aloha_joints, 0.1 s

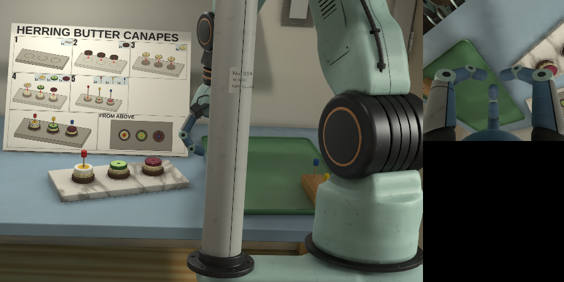R joints -23 23 113 -3 38 -6, 392 177 91, -3 1 -100, 85 52 -1, 24, tips 0 -20 133, 18 10 132, -17 10 133. Torso joints 270. Base. Camera -916 326 604, 93 -11 -34, -9 -99 7
[-0.396, 0.402, 1.969, -0.054, 0.658, -0.109, 0.17, 0.000, -0.020, 0.133, 0.018, 0.010, 0.132, -0.017, 0.010, 0.133, 0.270, 0.000, 0.000, 0.000]

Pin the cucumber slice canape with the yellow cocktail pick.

[-0.297, 0.354, 2.060, -0.051, 0.607, -0.200, 0.17, 0.000, -0.020, 0.133, 0.018, 0.010, 0.132, -0.017, 0.010, 0.133, 0.270, 0.000, 0.000, 0.000]
